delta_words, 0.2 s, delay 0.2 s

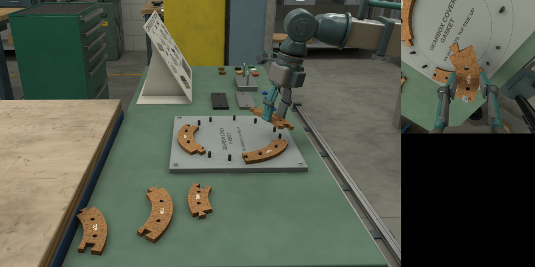R 189 372 933, -18 98 1, 79 14 60, 41. Base. Camera 473, 0 42 91, 100 0 0

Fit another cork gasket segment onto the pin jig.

R right 26 down 40 away 55 tipnear 3 cw 27 tipright 10 close 9 B500500500
